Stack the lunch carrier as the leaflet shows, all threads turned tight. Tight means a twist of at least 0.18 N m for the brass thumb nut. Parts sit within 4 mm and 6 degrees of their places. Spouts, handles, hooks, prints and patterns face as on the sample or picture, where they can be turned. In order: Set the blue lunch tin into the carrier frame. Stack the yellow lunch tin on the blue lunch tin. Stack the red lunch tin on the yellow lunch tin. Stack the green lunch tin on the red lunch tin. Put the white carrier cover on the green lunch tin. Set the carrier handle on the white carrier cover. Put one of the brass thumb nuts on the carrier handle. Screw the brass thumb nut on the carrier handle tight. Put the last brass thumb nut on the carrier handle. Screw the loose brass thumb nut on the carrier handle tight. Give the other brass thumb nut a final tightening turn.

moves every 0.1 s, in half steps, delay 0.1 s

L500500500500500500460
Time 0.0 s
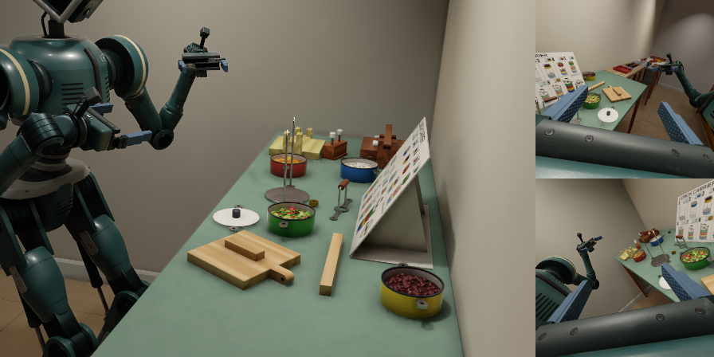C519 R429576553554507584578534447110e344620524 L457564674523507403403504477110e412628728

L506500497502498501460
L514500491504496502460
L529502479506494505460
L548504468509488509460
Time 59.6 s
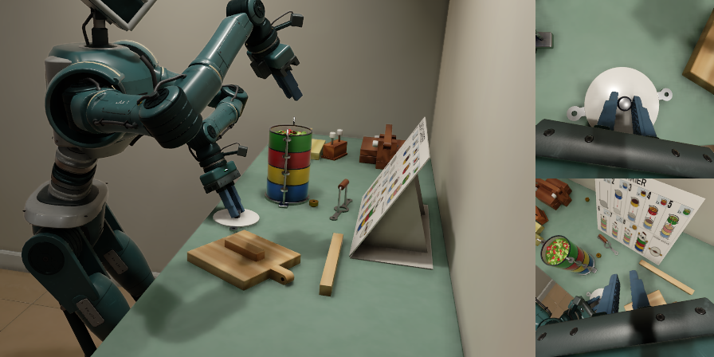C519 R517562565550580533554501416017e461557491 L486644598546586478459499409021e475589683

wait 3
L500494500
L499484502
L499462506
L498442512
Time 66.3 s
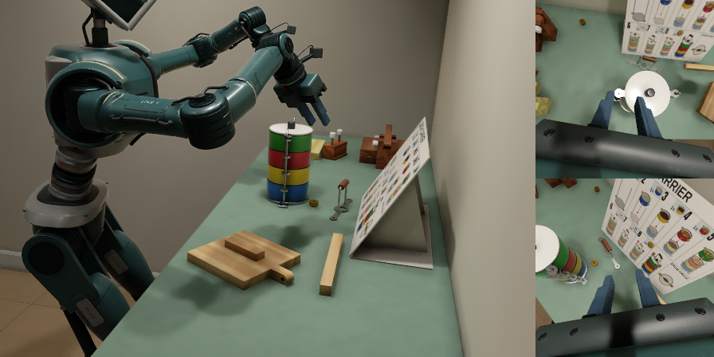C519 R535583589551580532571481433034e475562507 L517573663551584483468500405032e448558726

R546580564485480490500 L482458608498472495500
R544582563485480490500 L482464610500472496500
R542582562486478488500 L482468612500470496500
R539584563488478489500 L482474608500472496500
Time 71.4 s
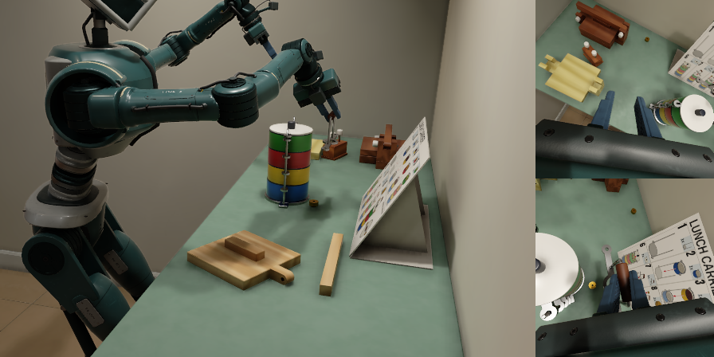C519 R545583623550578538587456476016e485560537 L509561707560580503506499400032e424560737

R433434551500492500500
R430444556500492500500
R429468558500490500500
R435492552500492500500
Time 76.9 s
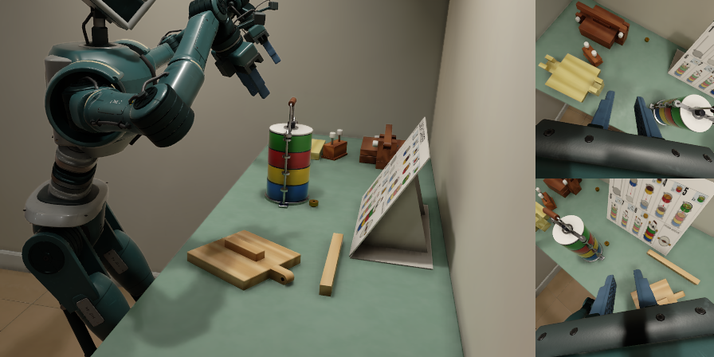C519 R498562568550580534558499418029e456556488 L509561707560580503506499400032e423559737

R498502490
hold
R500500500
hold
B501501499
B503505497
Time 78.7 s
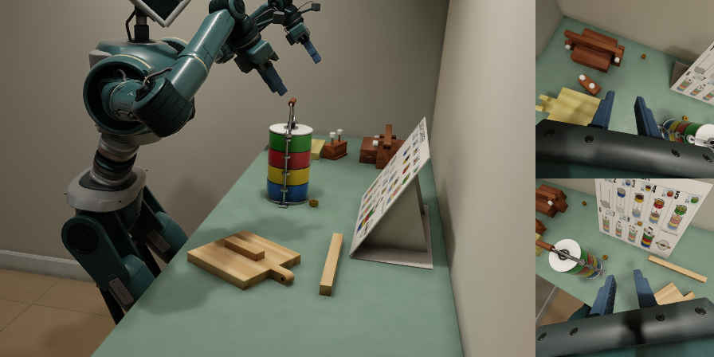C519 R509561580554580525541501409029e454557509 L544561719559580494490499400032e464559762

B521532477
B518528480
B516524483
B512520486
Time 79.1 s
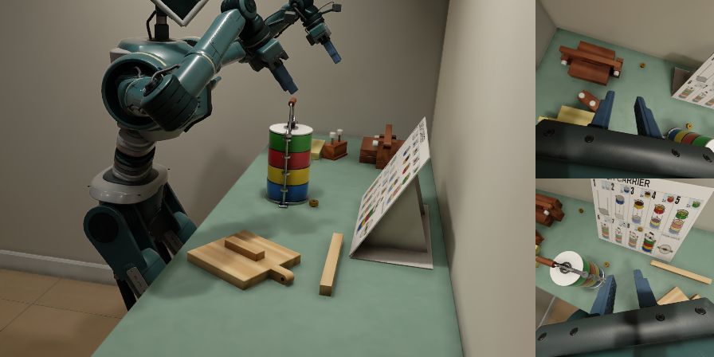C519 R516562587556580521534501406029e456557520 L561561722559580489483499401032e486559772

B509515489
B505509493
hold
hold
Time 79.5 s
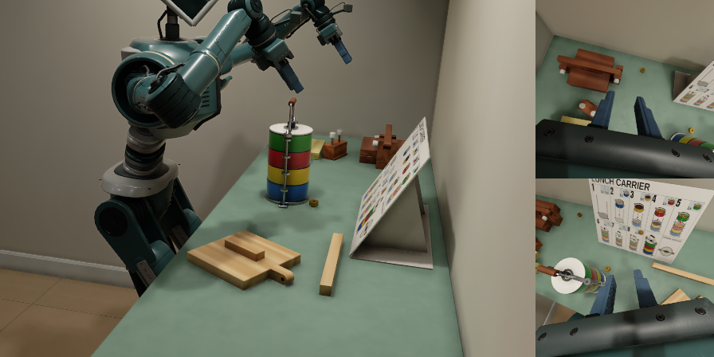C519 R519562589556580519532501405029e457557523 L567561723558580488480499402032e492559774

hold
hold
hold
hold
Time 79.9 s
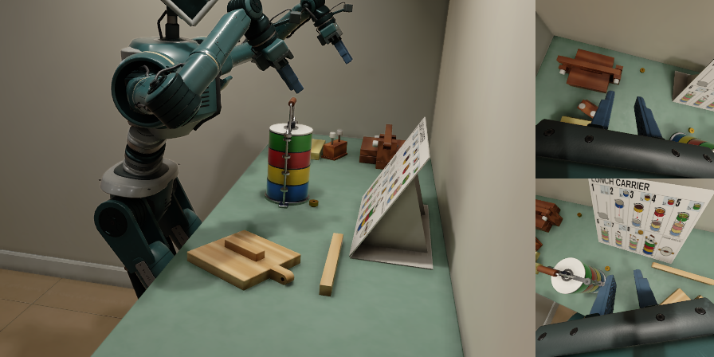C519 R519562589556580519532501405029e457557523 L567561723558580488480499402032e492559774

L501500498500500500506
L507502495
L517508489
L531522475
L542538466
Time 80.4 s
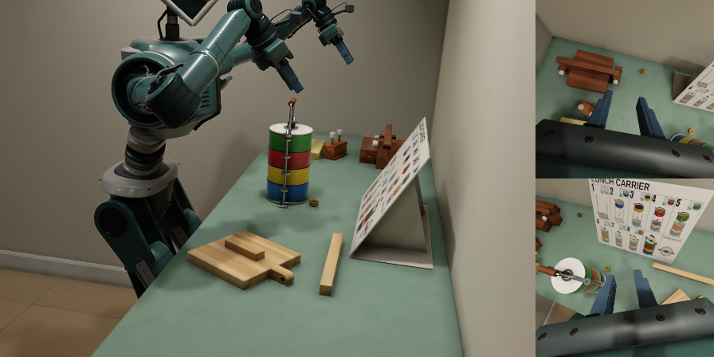C519 R519562589556580519532501405029e457557523 L568561722558580488480499402038e493559774

L551556459
L555568459500498500500
L556576457
L555580459501498503500
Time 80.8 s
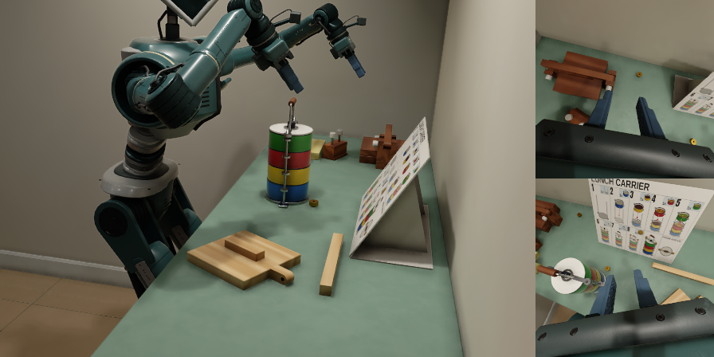C519 R519562589556580519532501405029e457557523 L578572714558580488481499402038e500561769

L553580458
L552582460
L550582460
L549584462e531524466
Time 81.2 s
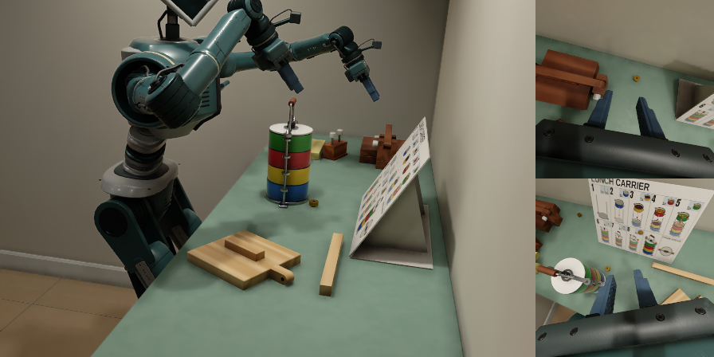C519 R519562589556580519532501405029e457557523 L590589705557581489482500402038e508566763

L549582462500498500500e534520461
L549584462
L549584462
L548586464
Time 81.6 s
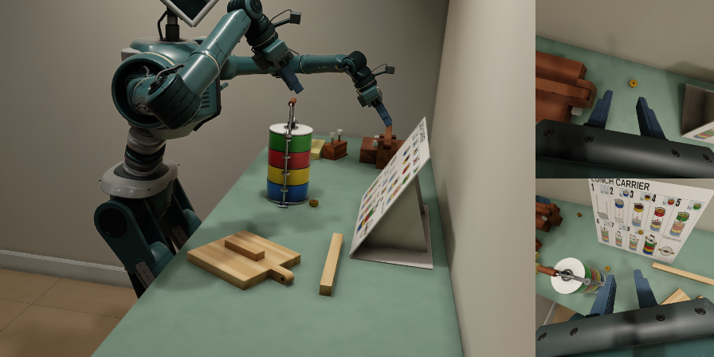C519 R519562589556580519532501405029e457557523 L600606698557582490483500402038e515571755

L545588465500500500500
L542588467
L535582471500498500500
L529572479
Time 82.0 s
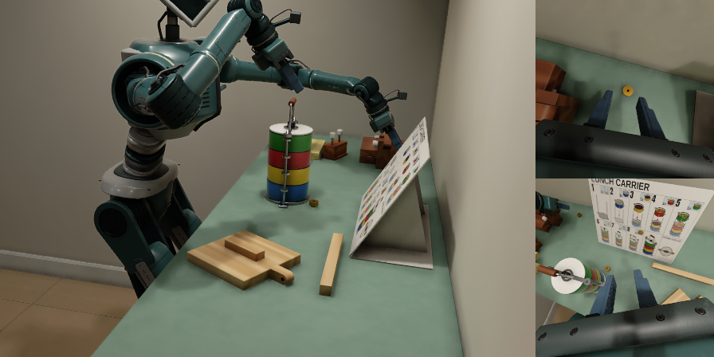C519 R519561589556580519532501405029e457557523 L610625690556582490483500402038e521578744

L518552487
L510532494500500500500
L504514497
L501504498
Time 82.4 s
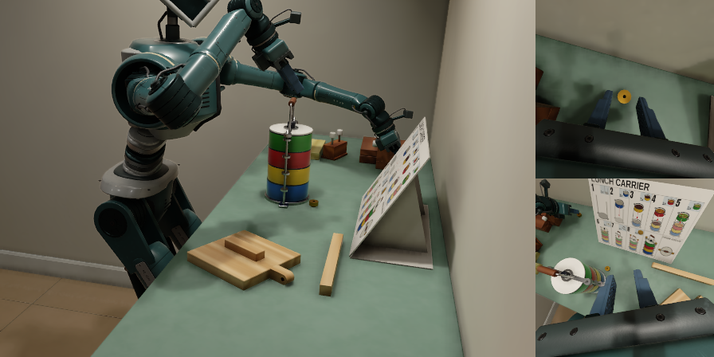C519 R519562589556580519532501405029e457557523 L614636687556582490483500401038e523583737

hold
hold
L504504500
L508510497
L511522497
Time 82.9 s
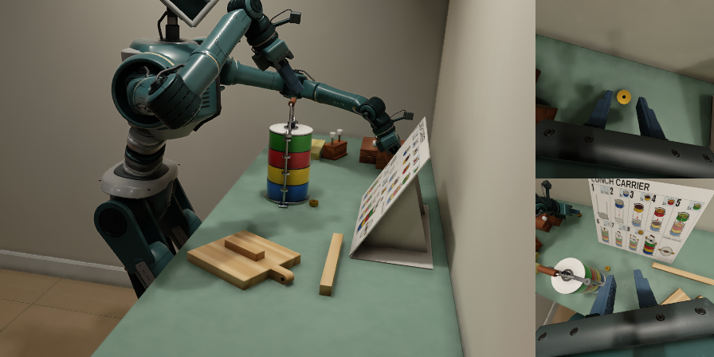C519 R519562589556580519532501405029e457557523 L615638687556582490483500401038e523584736

L513528496
L511532497
L507528499
L503520499
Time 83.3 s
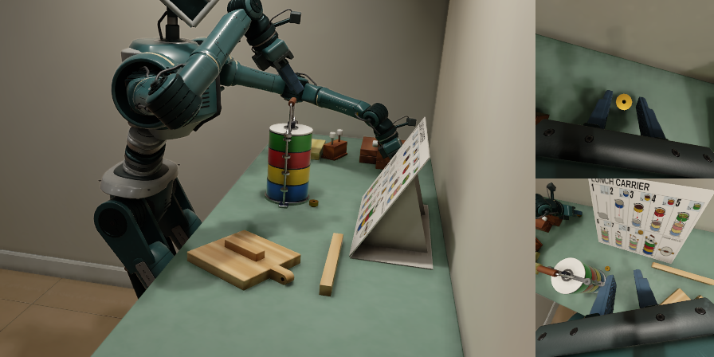C519 R519562589556580519532501405029e457557523 L617643686556582490483500401038e524586733

L502510501
L500504500
L500502500
L500500500500500500462
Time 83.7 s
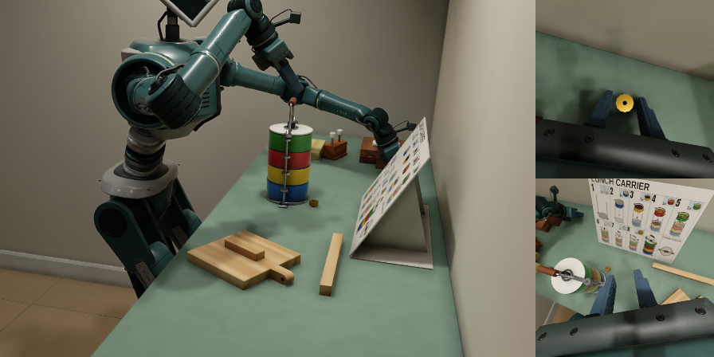C519 R519562589556580519532501405029e457557523 L617645686556582490483500401038e524587732

L500500500
hold
hold
hold
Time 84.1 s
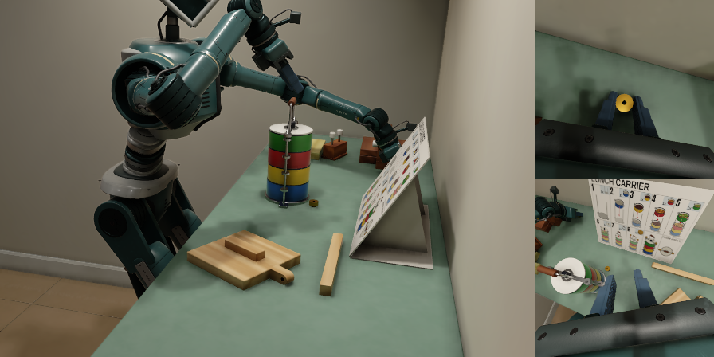C519 R519562589556580519532501405029e457557523 L617645686556582490483500401025e524587732

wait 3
L500492500
L498484499500502500500
L490466497500506500500
L478452495500512500500
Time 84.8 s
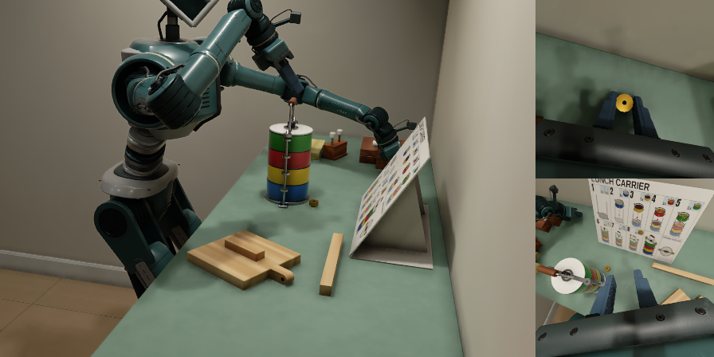C519 R519562589556580519532501405029e457557523 L617644686556582490483500401024e524587732

L463438490500522500500
L449434485499528502500
L438434484499534502500e478466556
L431438480500538500500
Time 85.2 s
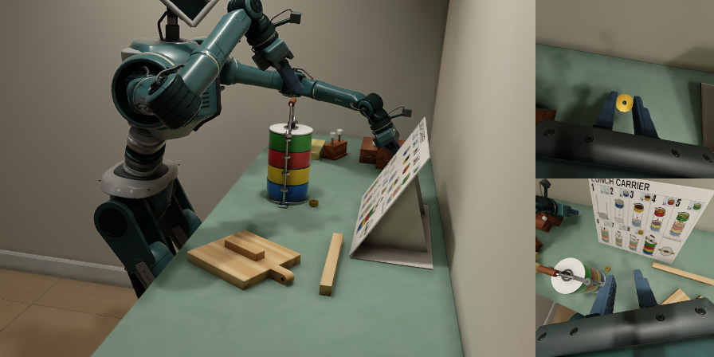C519 R519562589556580519532501405029e457557523 L610632684554582482470500405024e522582741

L427442480500540500500
L425446479499540502500
L425446479499538502500
L423448478500538500500
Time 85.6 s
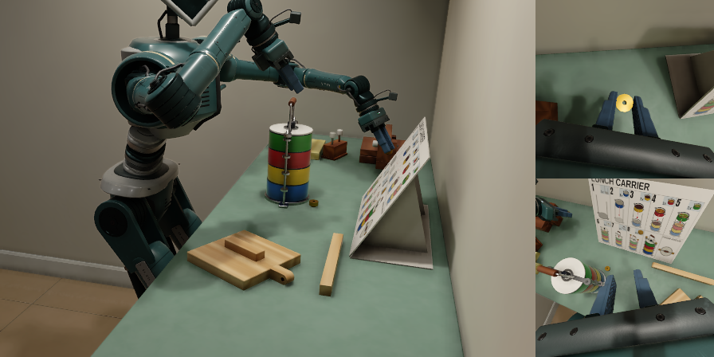C519 R519562589556580519532501405029e457557523 L596620680548582468445500416024e517577751

L421448479500540500500
L421450479499540502500
L421450479499540502500
L419450478500540500500
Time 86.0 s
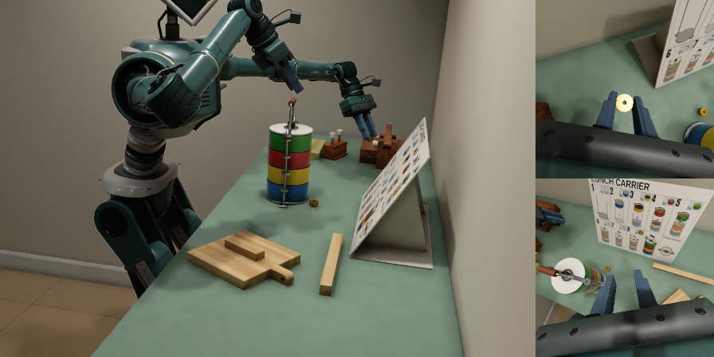C519 R519562589556580519532501405029e457557523 L577608675536582455422500437024e511573759

L418450480500538500500
L418454480499538502500
L418454480499540502500
L418454480500540500500
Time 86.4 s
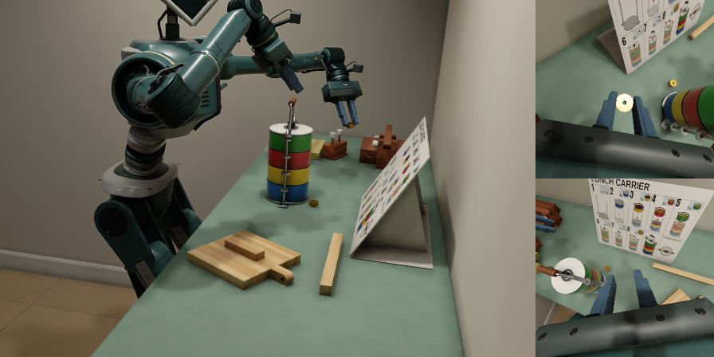C519 R519562589556580519532501405029e457557523 L563599672524582448410500457024e509571761

L416456479500538500500
L415458481500538500500e498482504
L413460480499538502500
L413464480499538502500
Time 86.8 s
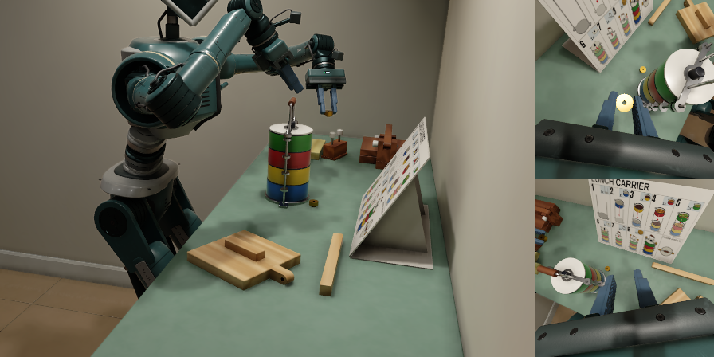C519 R519562589556580519532501405029e457557523 L545590667510582443401500484024e508568763

L417476477499536502500
L422488476500532500500
L439504475500524500500
L456516477500516500500
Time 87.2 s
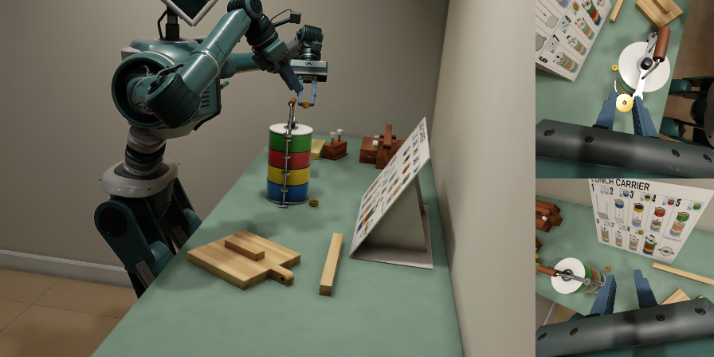C519 R519562589556580519532501405029e457557523 L526585662493582443401500512024e510566761

L477520484
L491514491
L497508496
hold
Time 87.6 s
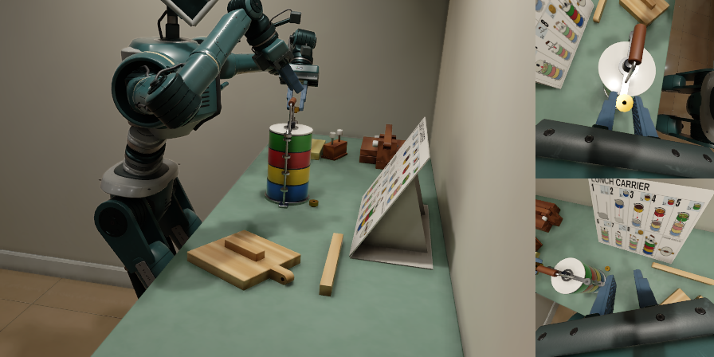C519 R519562589556580519532501405029e457557523 L522588659491582443401500516024e511568760

hold
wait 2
L501502498
L501506498
L501510498
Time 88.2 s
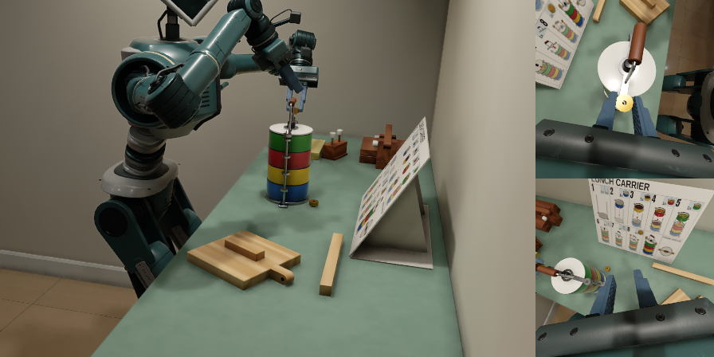C519 R519562589556580519532501405029e457557523 L522588659491582443401500516024e511568760

L500512500
L500512500
L500512500
L500512500
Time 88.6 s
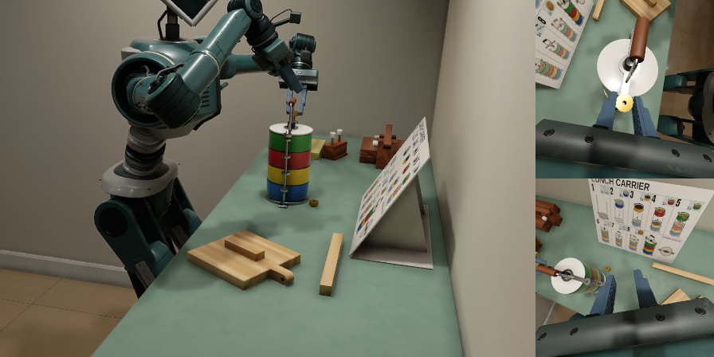C519 R519561589556580519532501405029e457557523 L522591659491582443401500516024e510569760

L500512500500502500500
L500508500
hold
L500500500
hold
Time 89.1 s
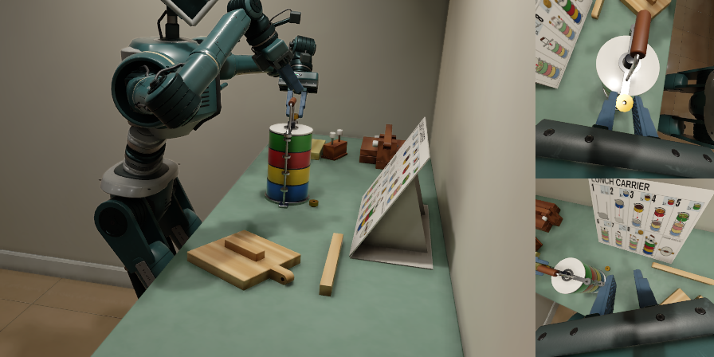C519 R519562589556580519532501405029e457557523 L522592659490582443401500517024e510570760

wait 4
L501500498500500500510
L501500498500500500507
hold
hold
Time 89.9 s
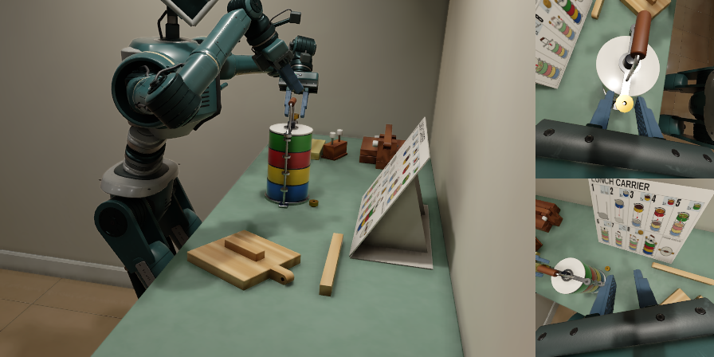C519 R519562589556580519532501405029e457557523 L522592659490582443401500517031e510570760

L500500500503500499500
L500502500510500498500
L500502500518500496500
L499504502528498494500
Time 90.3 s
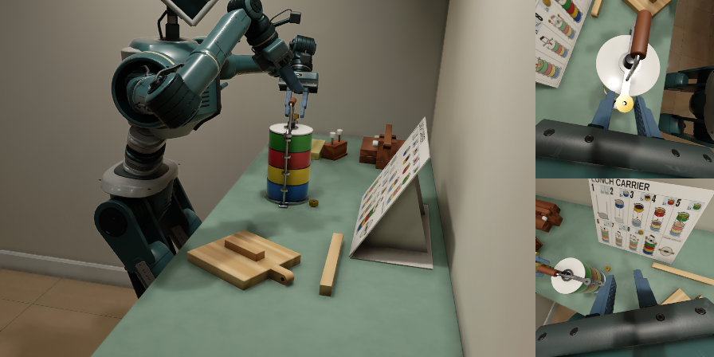C519 R519561589556580519532501405029e457557523 L522593659491583446401500517031e511569759

L499504502532500494500
L501504503534500495500
L501504503534500495500
L501504503535500493500
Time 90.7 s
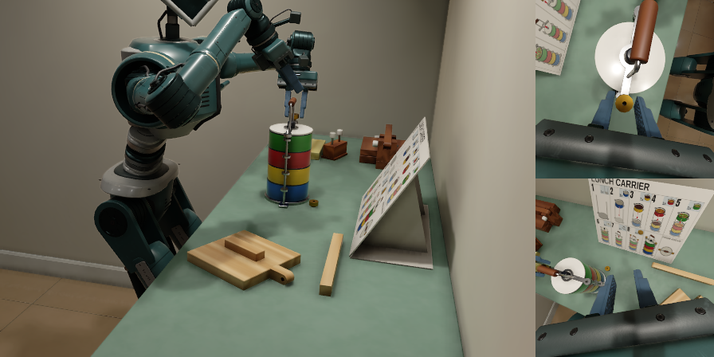C519 R519562589556580519532501405029e457557523 L522593659494593464401500517031e518564750

L501502503533500492500
L501502503532500494500
L498502504530500495500
L499500502524500497500
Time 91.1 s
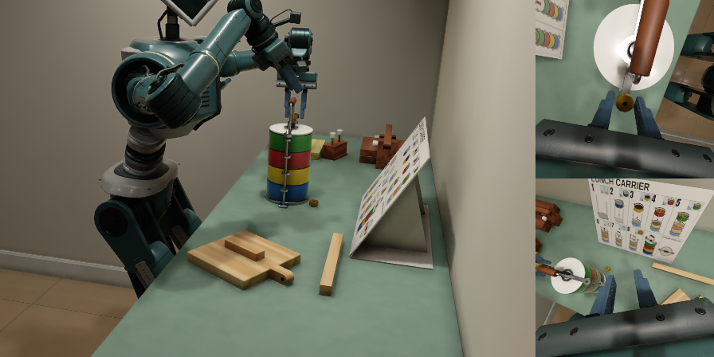C519 R519562589556580519532501405029e457557523 L522594660498599488401500517031e523558739

L499500502515500497500
hold
L500500500
hold
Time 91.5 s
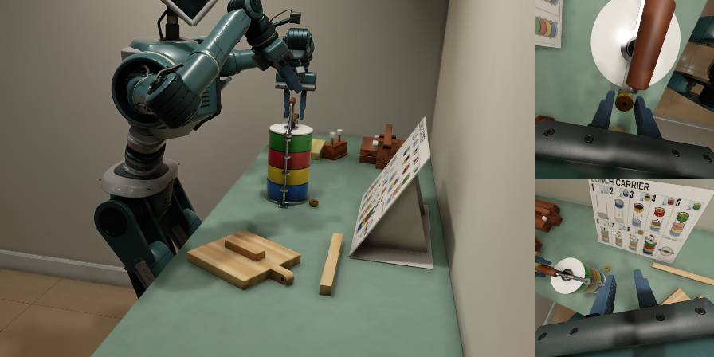C519 R519562589556580519532501405029e457557523 L522594660500600500401500517031e525555733

hold
L500500500500500500485
hold
hold
hold
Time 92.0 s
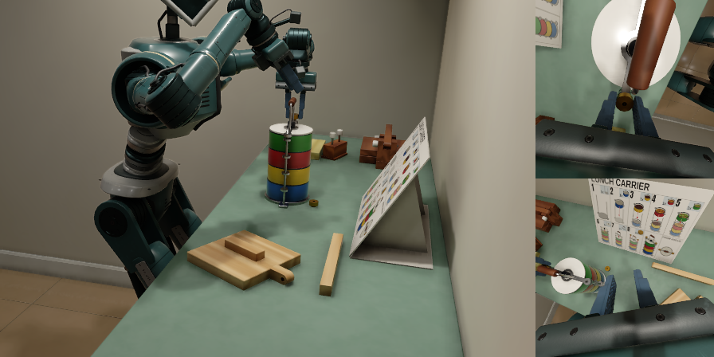C519 R519562589556580519532501405029e457557523 L522594660500600500401500517025e525555733

L500500500500526500500
L500500500500568500500e496486503
L500500500500602500500e496486503
L500500500500614500500
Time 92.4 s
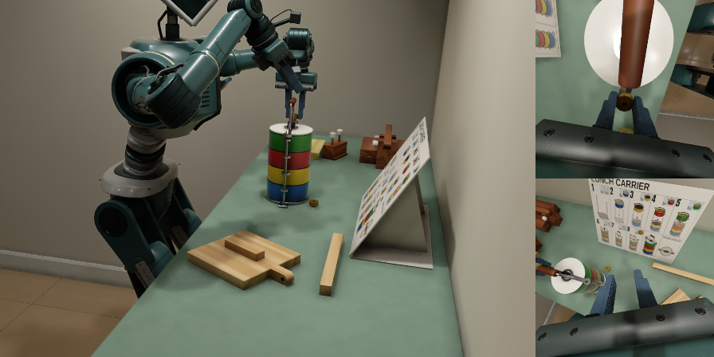C519 R519562589556580519532501405029e457557523 L522594660500600500407500537025e525555733

L502500501502616501500
L502500501502616501500e500498500
L502500501502614501500e497488505
L503500499502614501500
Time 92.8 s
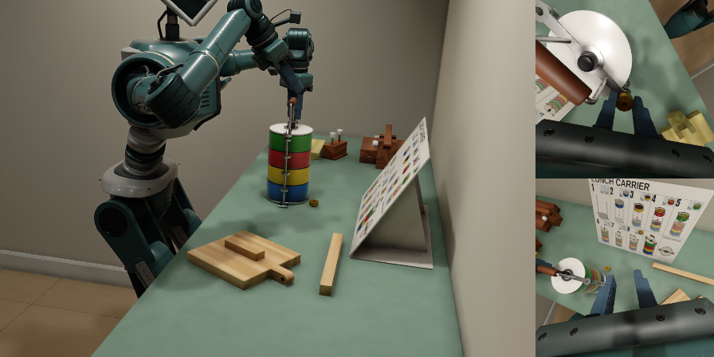C519 R519561589556580519532501405029e457557523 L522594660500600500464500593025e525555734

L503502499502616501500e503508499
L501502498502616501500e499492502
L501502498502614501500
L501502498502614501500e502502496
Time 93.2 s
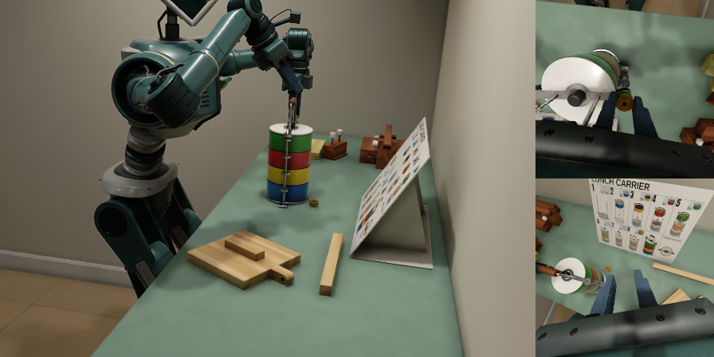C519 R519561589556580519532501405029e457557523 L522594660500600499543500590025e525554734

L501502498502616501500
L501502498502616501500
L501502498502590501510
L500502496500548500505
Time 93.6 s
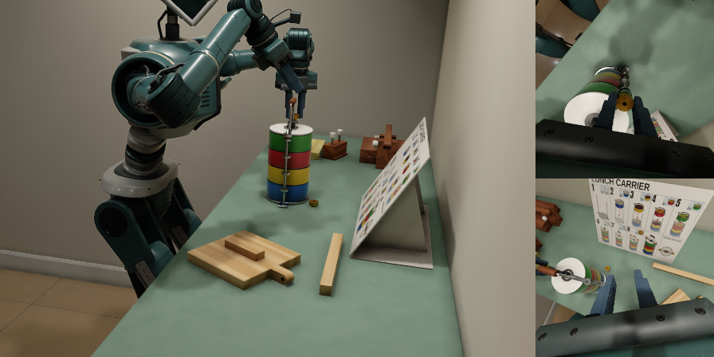C519 R519561589556580519532501405029e457557523 L522594660500600499596500530025e525557734

L501500498
hold
L499500502503474499500
L500500500503430499500
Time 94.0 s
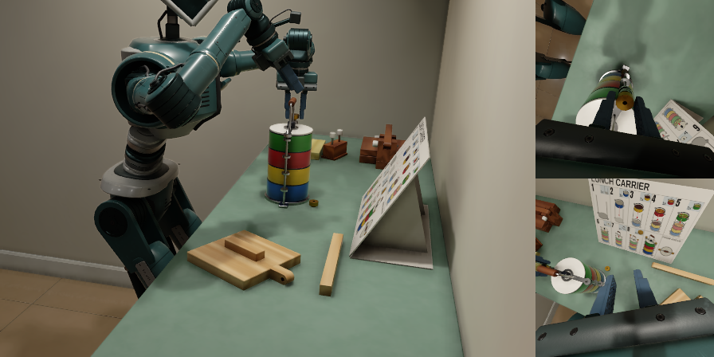C519 R519562589556580519532501405029e457557523 L522594660500600499600500509030e526558733

L500500500500396500500e495480504
L500500500498386499500
L499500502500384500500
L500500500500384500500
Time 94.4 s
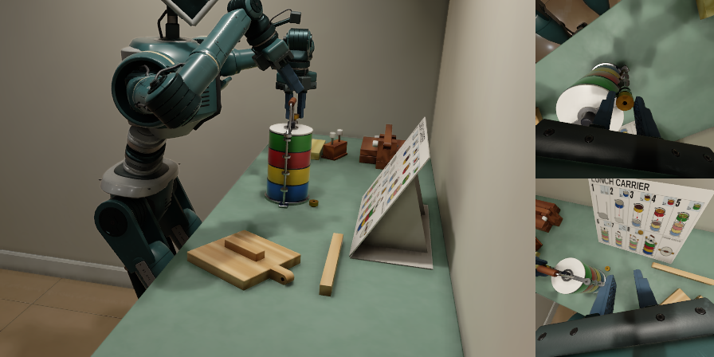C519 R519561589556580519532501405029e457557523 L522594660500600500569500573030e525554734

L500500500500384500500e494478503
L500500500500384500500
L500500500500384500500
L500500500500384500500
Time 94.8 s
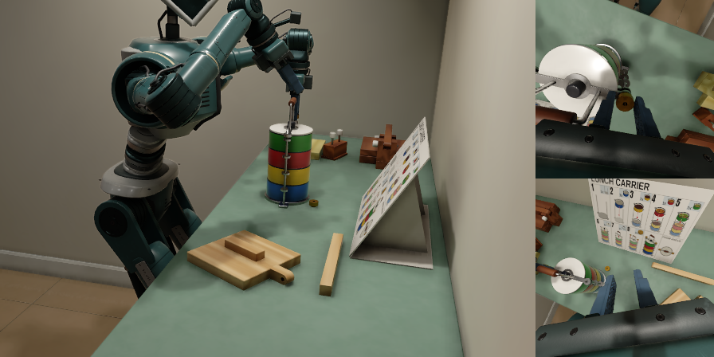C519 R519562589556580519532501405029e457557523 L522594660500600500493500600030e524550734

L500500500501384498500
L500500500501384498500e494478503
L500500500498384499500
L500500500498384499500
